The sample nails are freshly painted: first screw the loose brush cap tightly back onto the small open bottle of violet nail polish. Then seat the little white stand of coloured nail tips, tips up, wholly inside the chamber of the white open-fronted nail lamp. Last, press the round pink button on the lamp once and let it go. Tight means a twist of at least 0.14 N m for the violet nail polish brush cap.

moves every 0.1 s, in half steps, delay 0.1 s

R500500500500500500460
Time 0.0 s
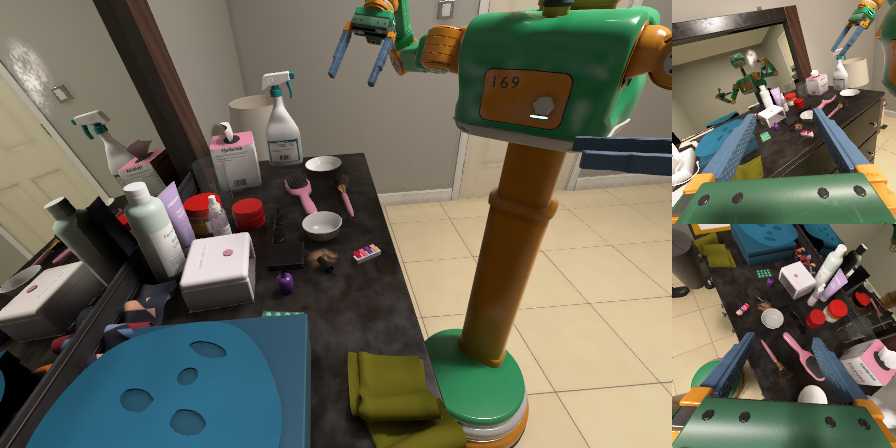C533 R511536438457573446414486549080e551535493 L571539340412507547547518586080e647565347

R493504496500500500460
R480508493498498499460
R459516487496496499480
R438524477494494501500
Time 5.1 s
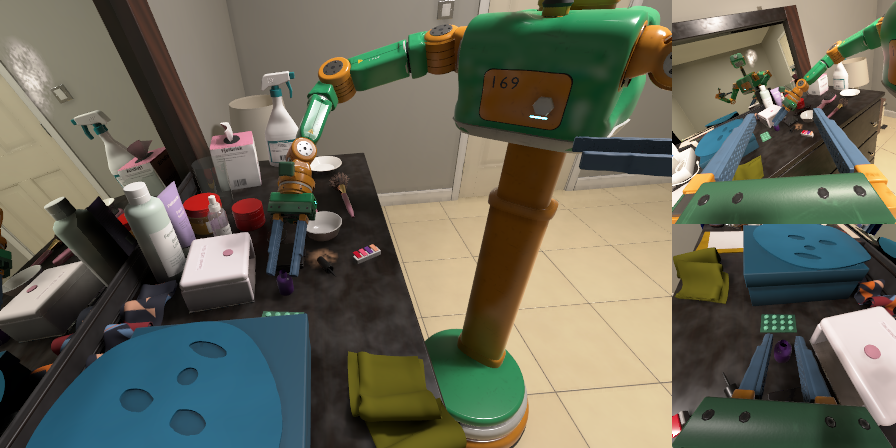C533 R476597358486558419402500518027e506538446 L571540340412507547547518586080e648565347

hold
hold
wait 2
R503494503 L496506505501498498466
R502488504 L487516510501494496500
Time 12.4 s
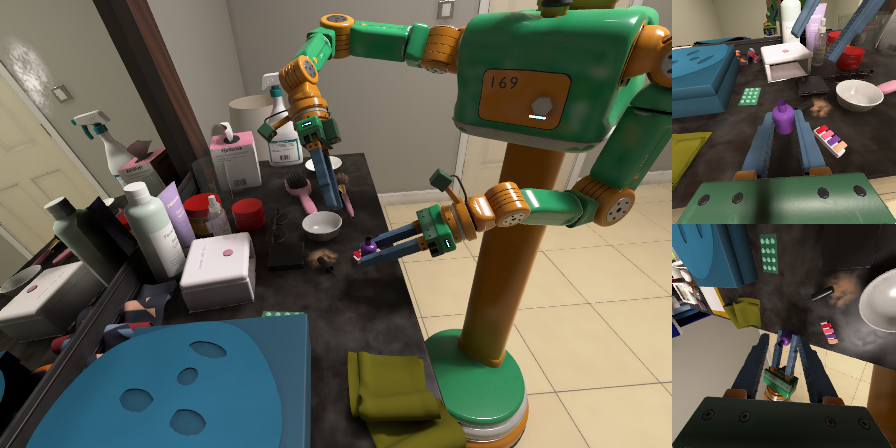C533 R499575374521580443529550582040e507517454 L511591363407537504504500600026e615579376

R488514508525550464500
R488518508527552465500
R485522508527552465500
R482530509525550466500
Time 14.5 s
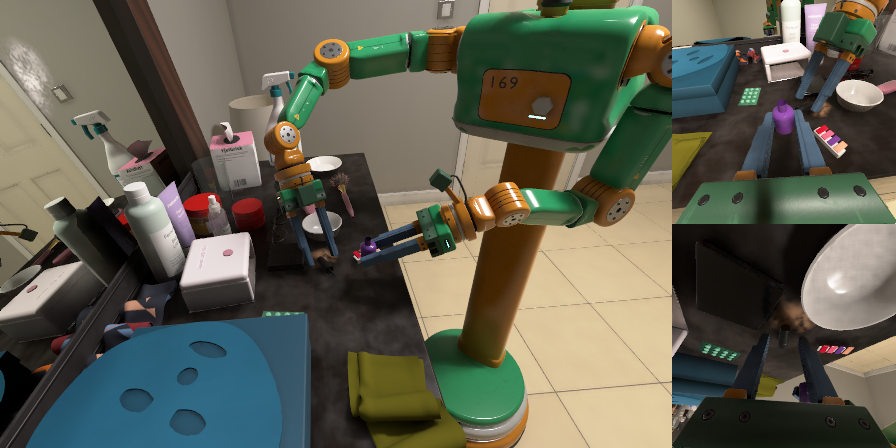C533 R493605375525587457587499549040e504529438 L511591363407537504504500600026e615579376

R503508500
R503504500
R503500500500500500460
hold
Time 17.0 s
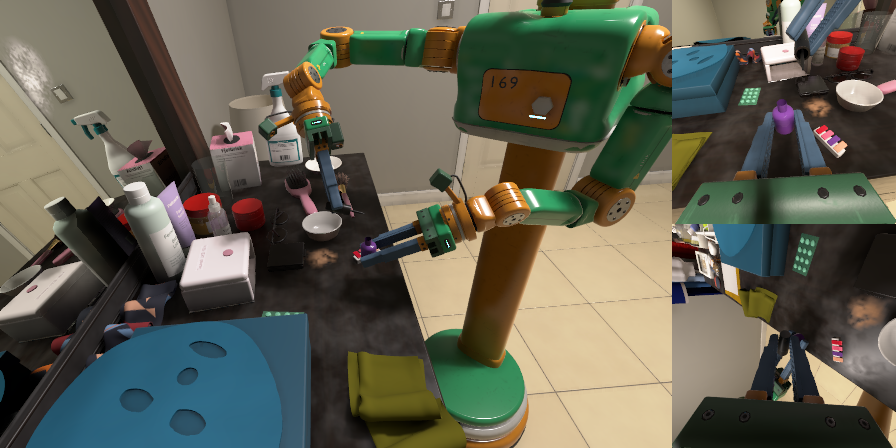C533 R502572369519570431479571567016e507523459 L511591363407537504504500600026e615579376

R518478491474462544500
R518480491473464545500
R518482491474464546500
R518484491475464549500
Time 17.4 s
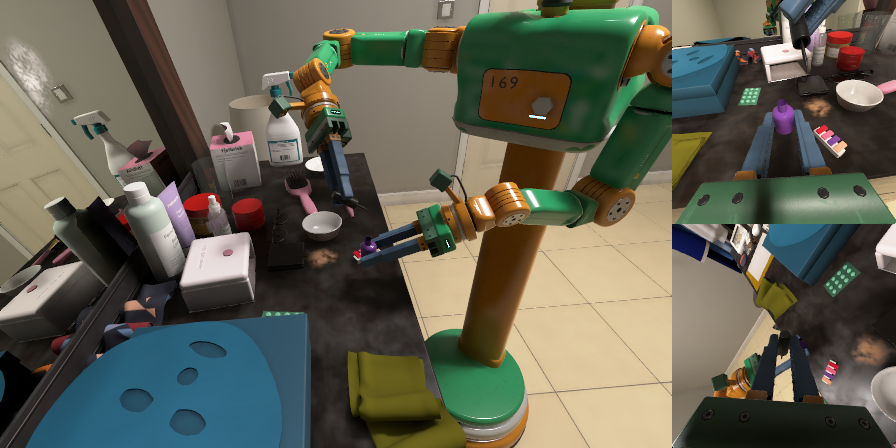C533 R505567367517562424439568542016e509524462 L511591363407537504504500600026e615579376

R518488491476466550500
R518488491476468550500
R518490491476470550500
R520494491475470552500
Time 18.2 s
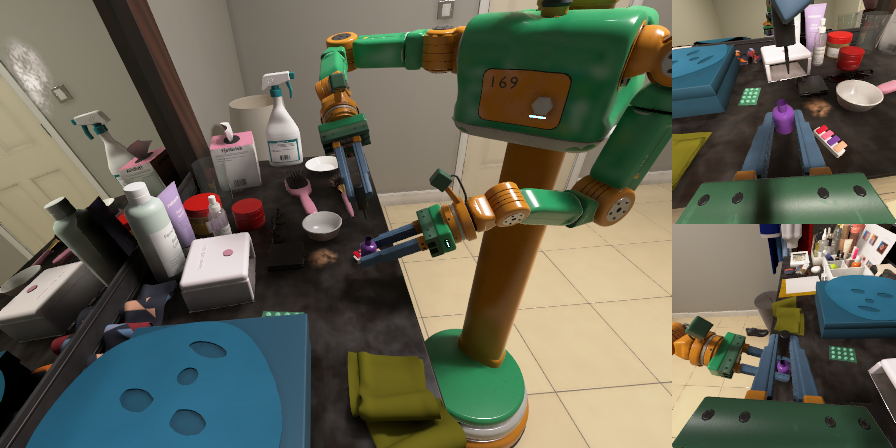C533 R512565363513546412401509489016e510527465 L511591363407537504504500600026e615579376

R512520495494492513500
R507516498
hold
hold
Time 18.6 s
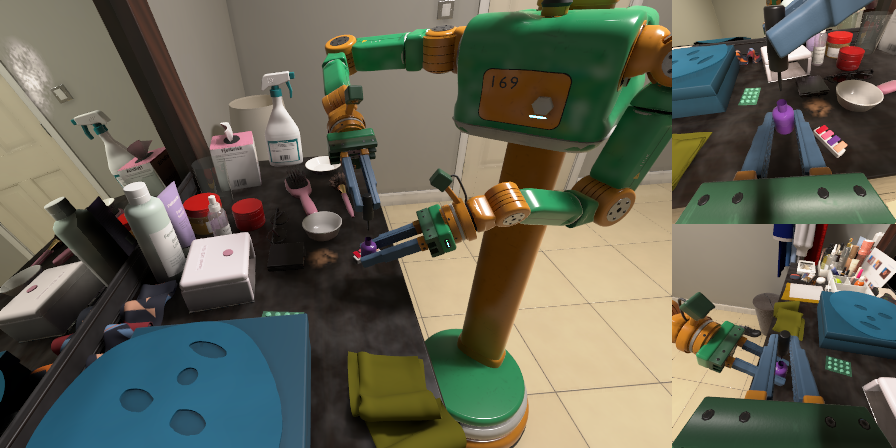C533 R514569362514544411401500484016e510528464 L511591363407537504504500600026e615579376

hold
R503500500502502501500
R504504498
R504506498504500501500
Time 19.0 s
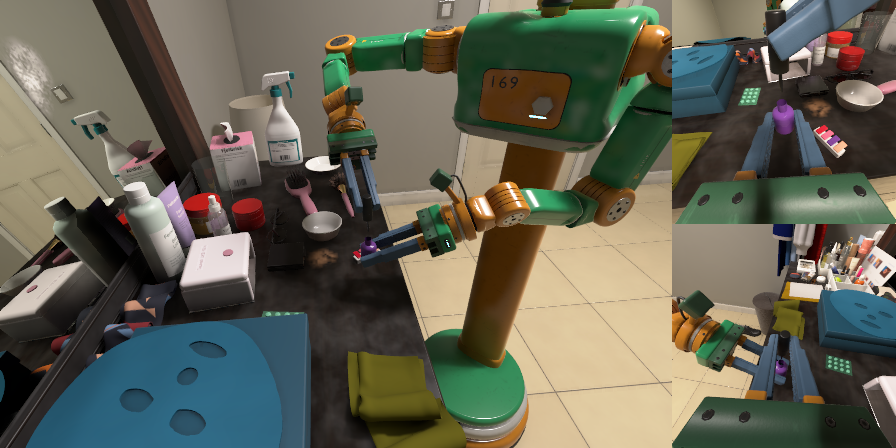C533 R513569362513545412401500485016e510528464 L511591363407537504504500600026e615579376

R504508498e493494489
R504512498503500503500
R504518498503500503500
R504522498
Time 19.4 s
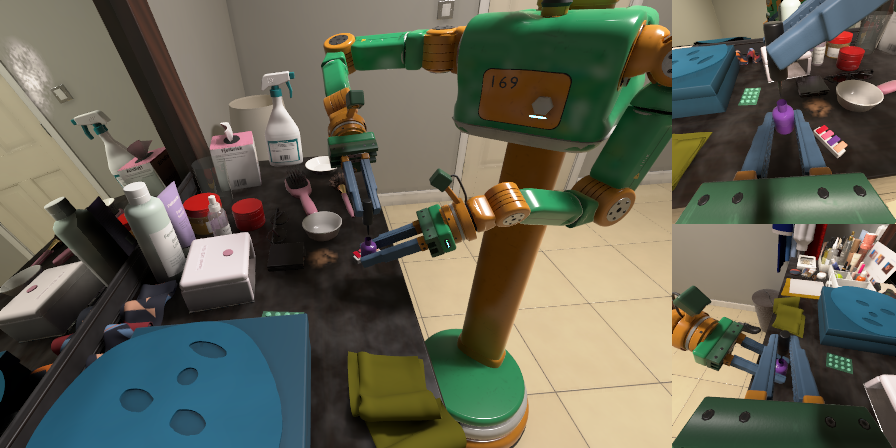C533 R514571361513547413401499485016e509527462 L511591363407537504504500600026e615579376

R503526500
R502528501
R502526501
R503520500
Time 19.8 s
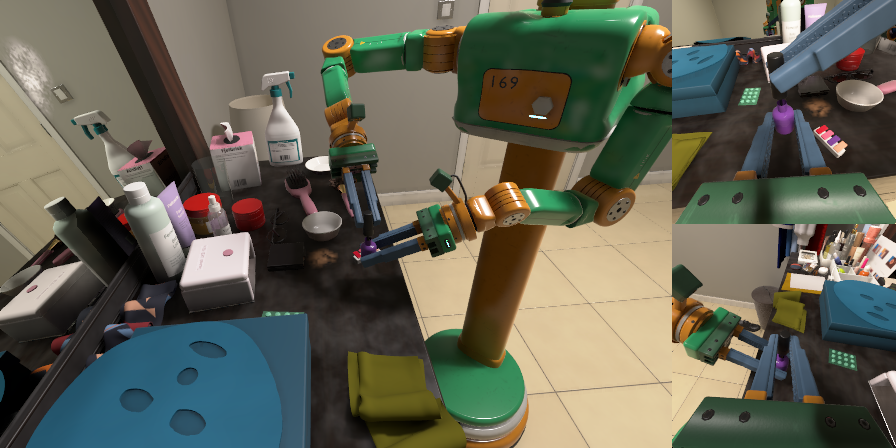C533 R514577361513547413401499485016e508529460 L511591363407537504504500600026e615579376

R504514501
R504510501
R504510501
hold
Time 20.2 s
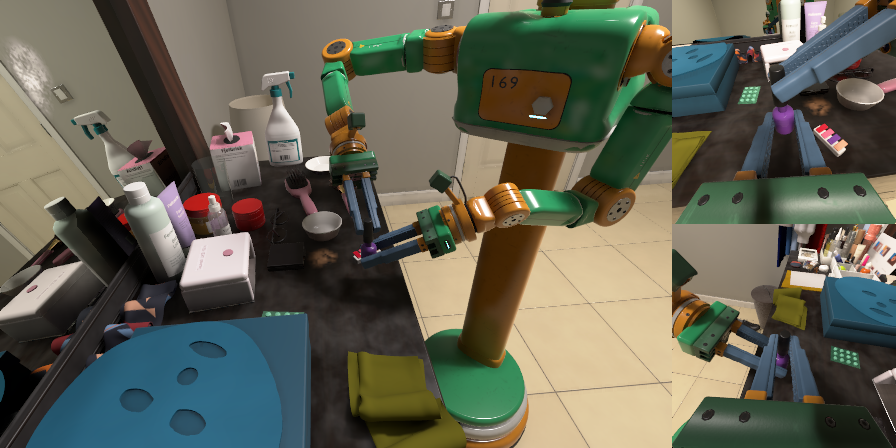C533 R514580361513547413401499484016e508531460 L511591363407537504504500600026e615579376

R503502500500500500520
hold
hold
R503498500
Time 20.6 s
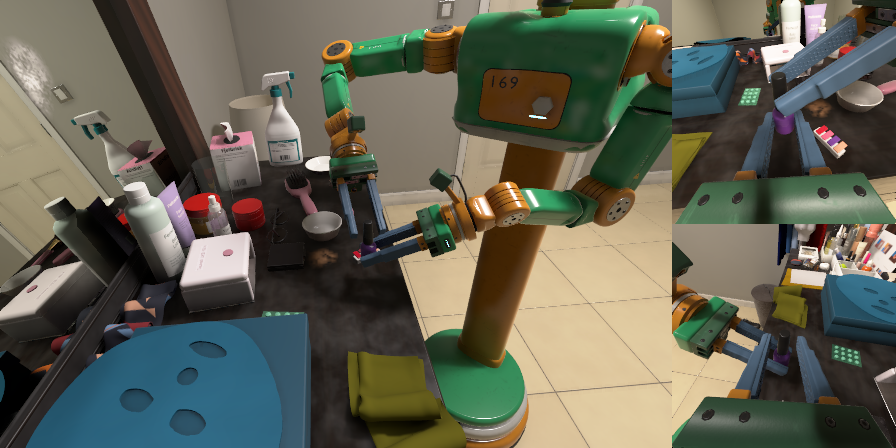C533 R514581361513547413401499484036e508531460 L511591363407537504504500600026e615579376

R506496499
R510490498507498501500e493478489 Le497500497
R508482499516498503500e491460482 Le497500497
R504472501531496510500e493454481
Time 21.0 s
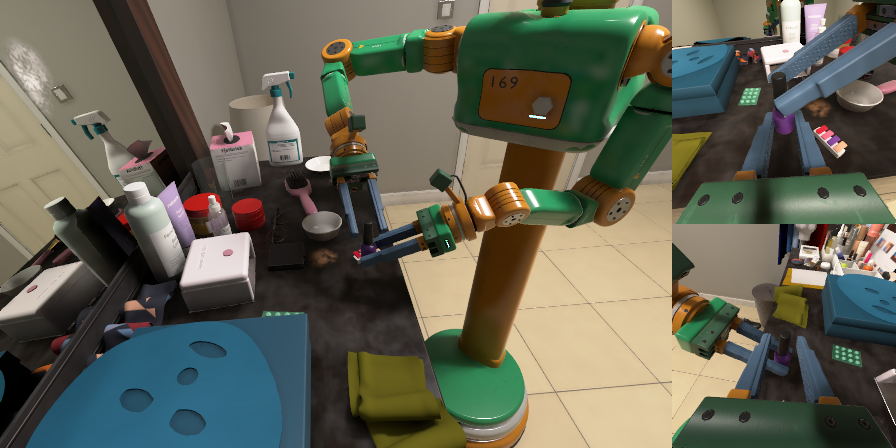C533 R514579361514551415401499484036e507527458 L511591364407537504504500600026e615579375

R503466503543490517500e491452467
R503470505551478527500
R505478507552464535500
R505488504545450540500
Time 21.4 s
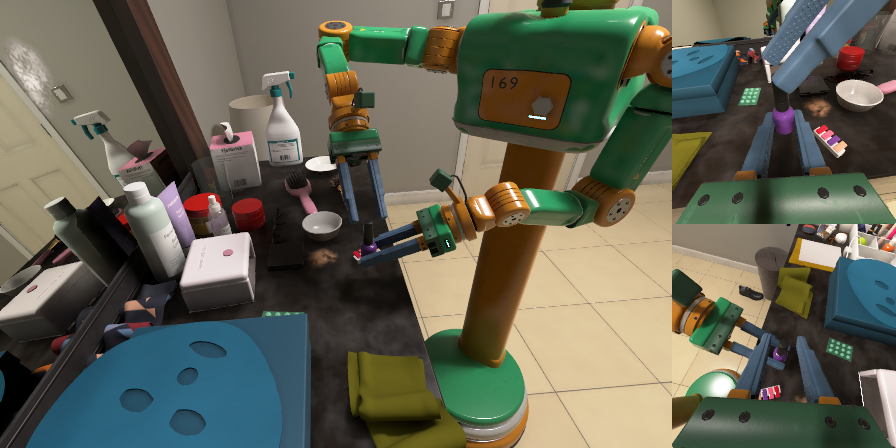C533 R513573362512576437404491472036e505516448 L511591363407537503504500600026e615579376

R504494501538440542500
R504498501531434538500
R503498503525430536500
R503500503521424531500
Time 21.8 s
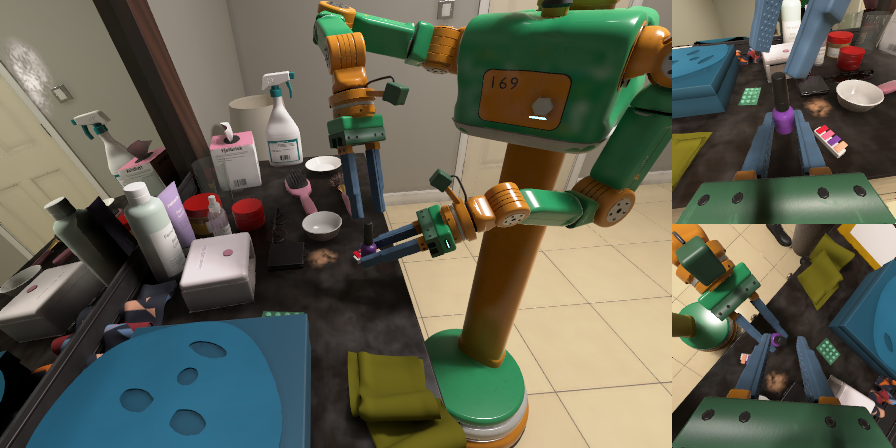C533 R514571362508593465432479430036e507510433 L511591363407537503504500600026e615579376

R504500501520422527500
R503500500516420524500e515492450
R503500500516418521500
R502500501513418519500
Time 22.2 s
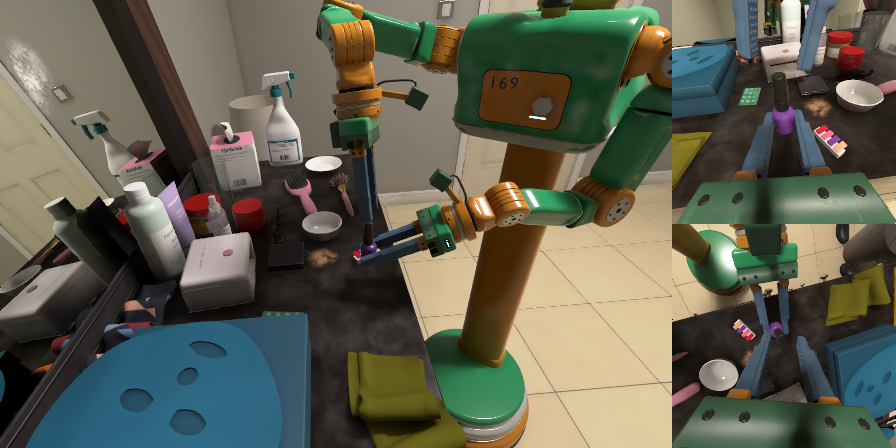C533 R514571362505598483486484402036e510509422 L511591363407537503504500600026e615579376

R503502500510418513500
R502502501507416511500
R502502501506414508500
R502502501506418508500
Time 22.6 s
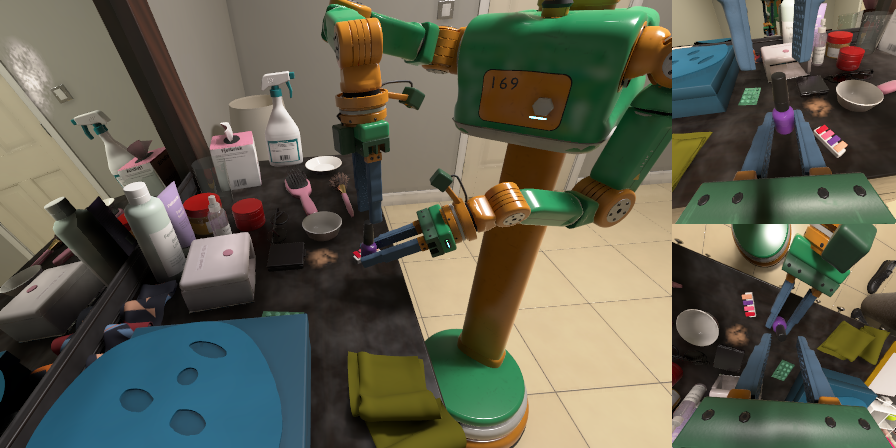C533 R514571362502600494547493412036e511510417 L511591363407537504504500600026e615579376

R503500500505426507500
R502500501505442504500
R502500501503462503500e507496488
R503500500500480503500
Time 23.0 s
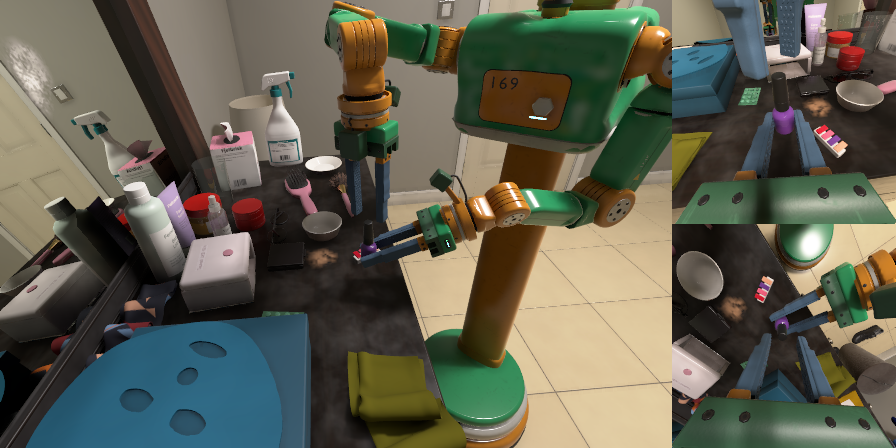C533 R513572362501600500583499444036e513511414 L511591363407537504504500600026e615579376

hold
R503500503
hold
hold
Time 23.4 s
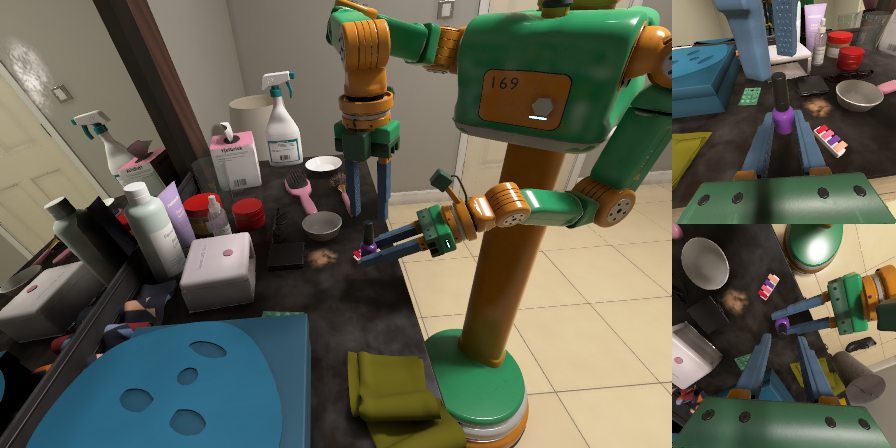C533 R513572362500600500586500449036e513510414 L511591363407537504504500600026e615579376

hold
hold
hold
R503500503
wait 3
R502504501
R502512501
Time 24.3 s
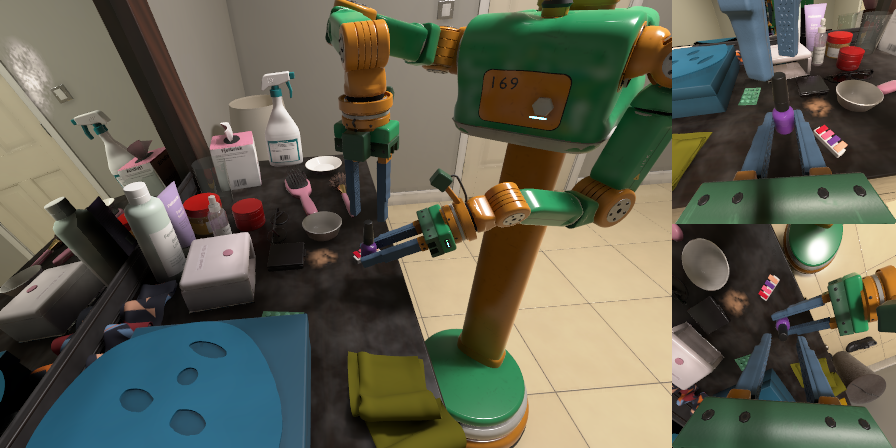C533 R513572362500600500586500449036e513510414 L511591363407537504504500600026e615579376

R502524501
R502532501
R500532503
R502530501
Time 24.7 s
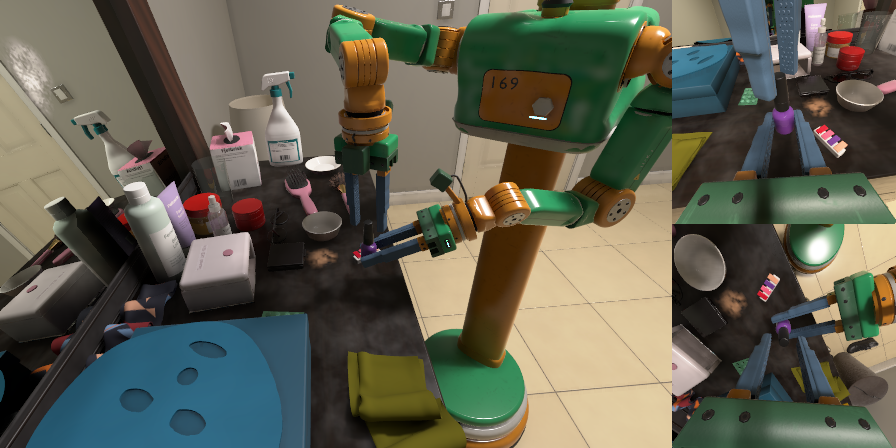C533 R513578362500600500586500449036e512513414 L511591363407537504504500600026e615579376

R503522503
R504512501
hold
hold
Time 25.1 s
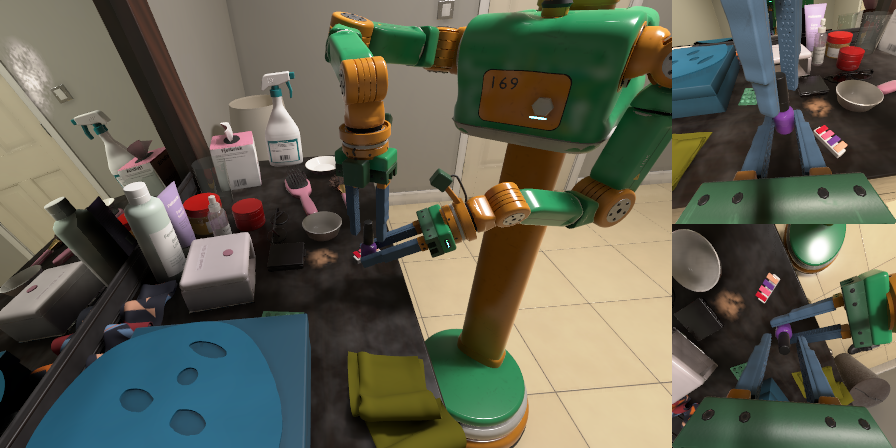C533 R513582362500600500586500449036e512515414 L511591363407537504504500600026e615579376

R502500501500500500465
hold
hold
hold
R503498503500504500500
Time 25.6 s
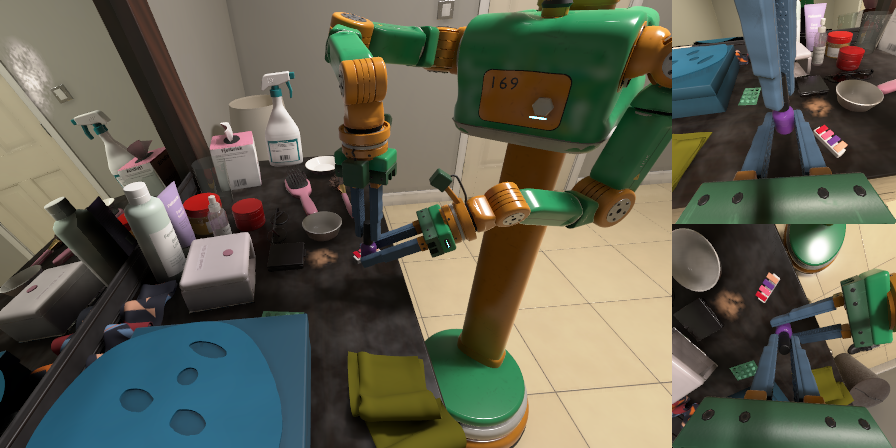C533 R513582362500600500586500449016e512515414 L511591363407537504504500600026e615579376

R503500503500524500500
R504500501502546501500
R502500501503574500500
R502500501501598498500
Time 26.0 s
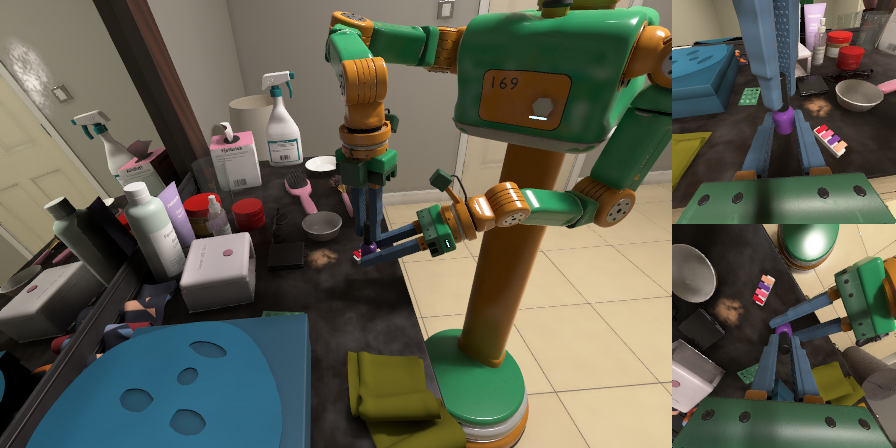C533 R513582362500600500571500430016e512515413 L511591363407537504504500600026e615579376

R503500503501608498500
R504500501503610500500
R504500501503610500500e506490492
R504500501501610498500
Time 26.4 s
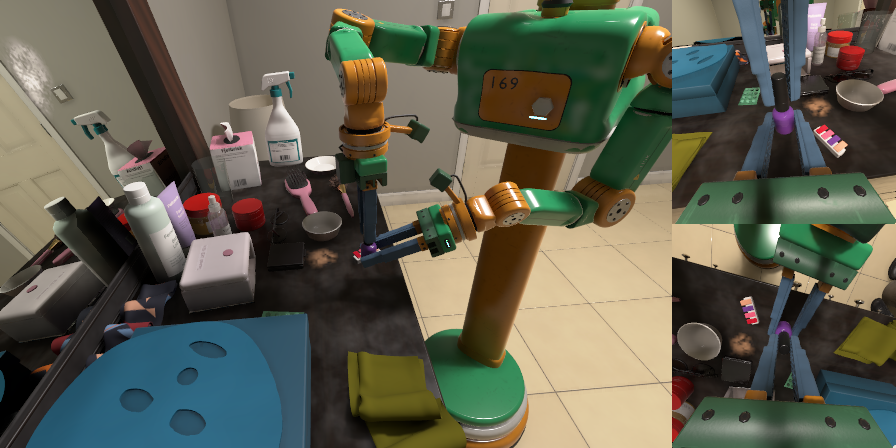C533 R513582362500600500500500400016e513513413 L511591363407538504504500600026e615579376

R504498501501612498500
R503500503503610500500
R503500503503612500500
R503500503501610498500
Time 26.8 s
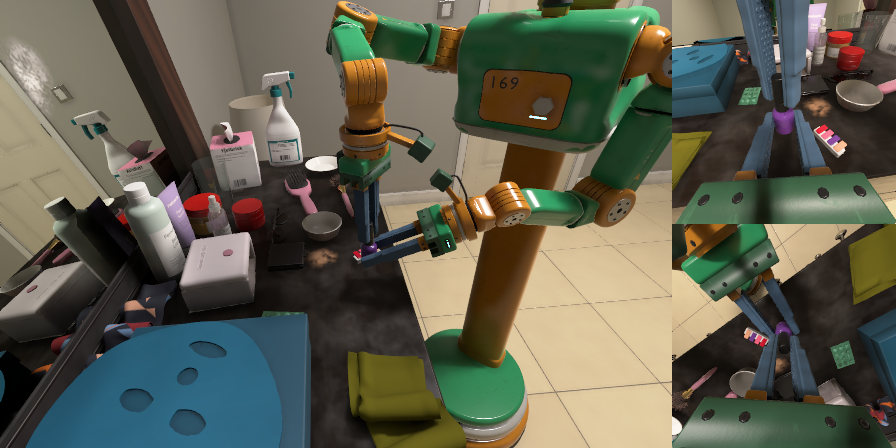C533 R513582363500600500427500432016e513511413 L511591363407538504504499600026e615579376

R504500501501612498500e507488495
R504500501503610500500
R504498501503610500500
R504498501501610498500
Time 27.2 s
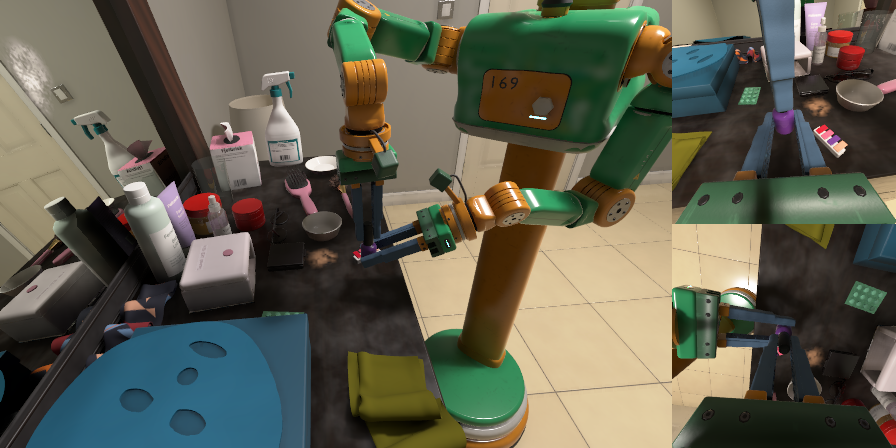C533 R513582363499600500400499507016e514509412 L511591363408538504504500600026e615579376

R503500503501610498500
R502500501501612498500
R503500500501612498500
R503500500501610498500e501500498
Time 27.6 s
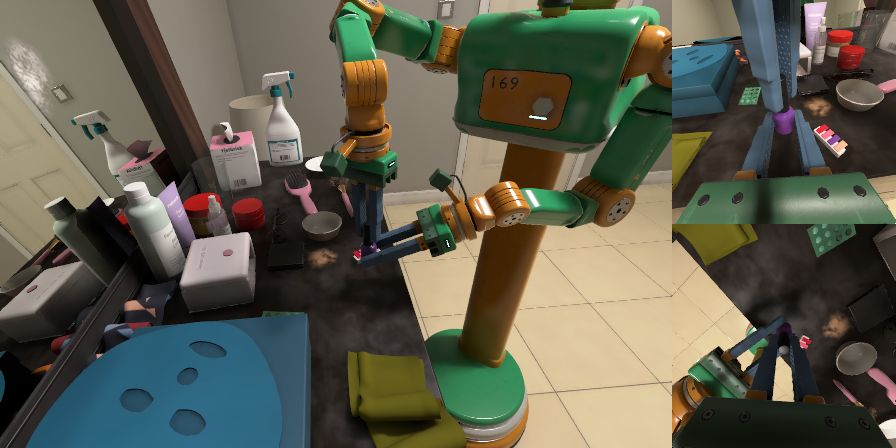C533 R513582363500600500437500578016e516507411 L511591363408538503504500600026e615579376

R504500501500610500500e496506502
R502500501502610501500
R502500501501610498500e498504499
R502498501501610498500
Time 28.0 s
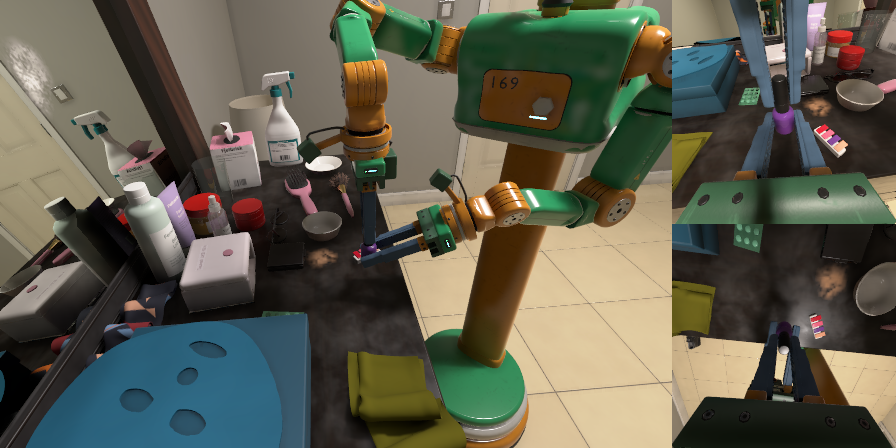C533 R513582363500600500514500599016e515507411 L511591363407538504504500600026e615579376

R502500501502596501500
R502500501502580501500
R504500501502564501500
R504500501502550501500
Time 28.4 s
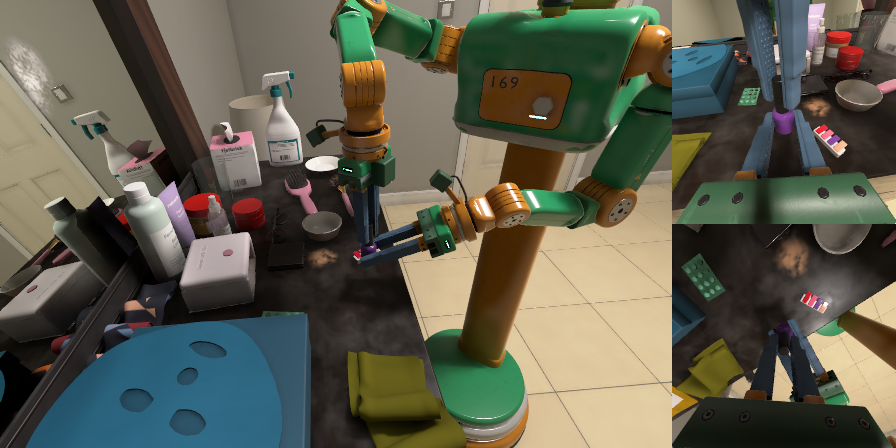C533 R513582363500600500571500570017e516506411 L511591363407537504505500600026e615579375

R502500501500530500500
hold
R503500500500504500500
hold
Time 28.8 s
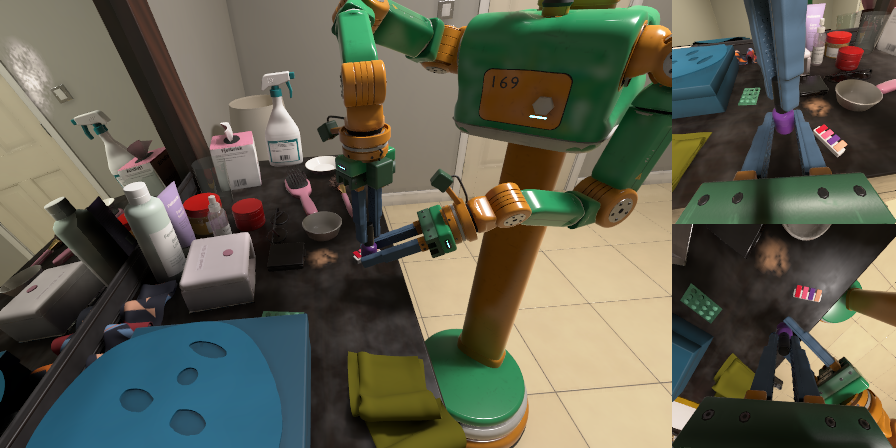C533 R513582363500600500582500557016e517505411 L511591363407537504505500600026e615579375

hold
R504500501500502500517
hold
hold
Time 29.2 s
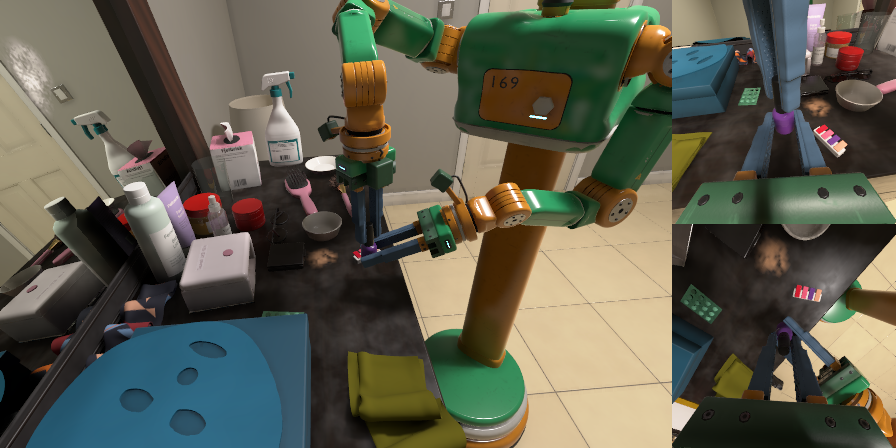C533 R513582362500600500583500556033e517505411 L511591363407537504504500600026e615579376

hold
R502496501
R502486501
R502472501497498500500
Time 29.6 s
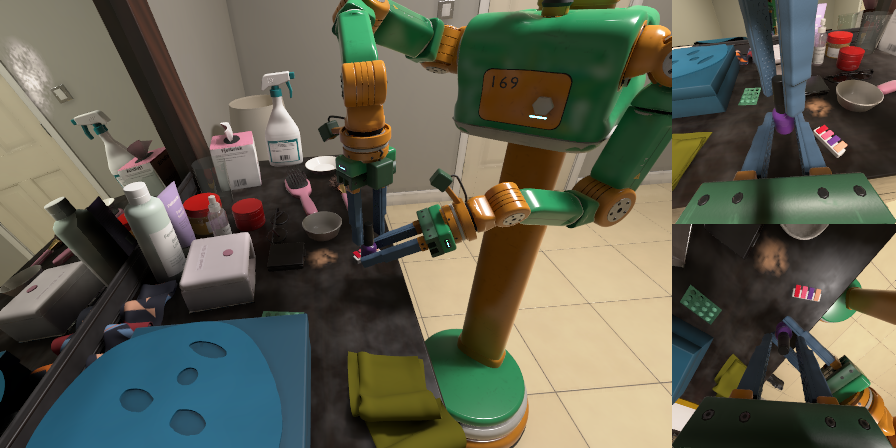C533 R513582363500600501583500556033e517505411 L511591363407537504504500600026e615579376

R502454501497492500500
R503442503494484501507
R502444504489466501500
R502452507480448502500
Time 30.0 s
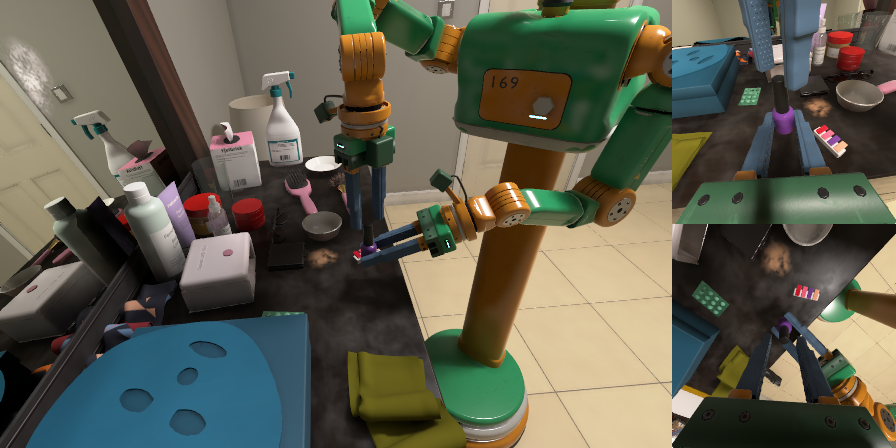C533 R513572363500600497578502563040e516500416 L511591363407537504504500600026e615579376

R502462507475434505500
R502470507472428508500
R501476508471426510500
R502480507471426513500
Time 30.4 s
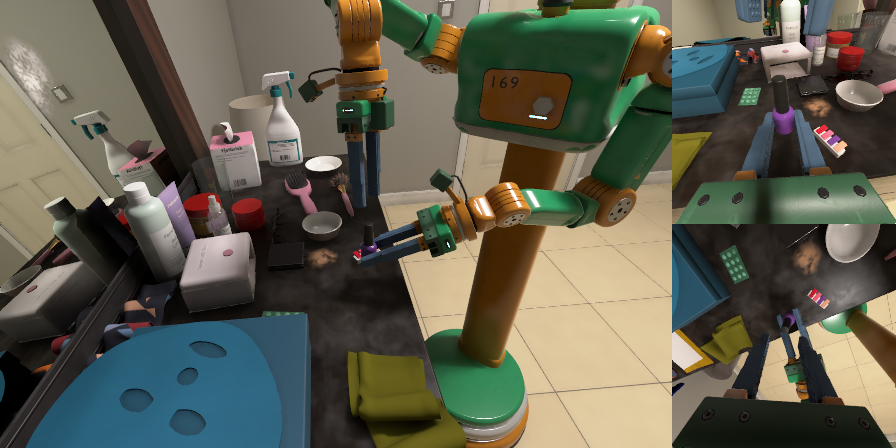C533 R513564364501598479539519590040e511499429 L511591363407537504504500600026e615579376

R502484507472426518500
R502486507471428523500
R504490508468430526500
R504494508469430528500
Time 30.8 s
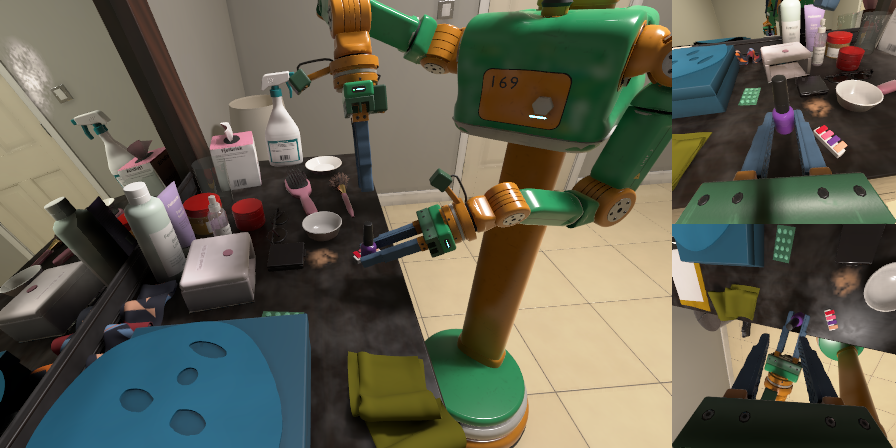C533 R513561366504592460484540590040e508505442 L511591363407537504504500600026e615579375

R504498508468432533500
R502500507468436536500
R502502507468436538500
R502506507467438543500
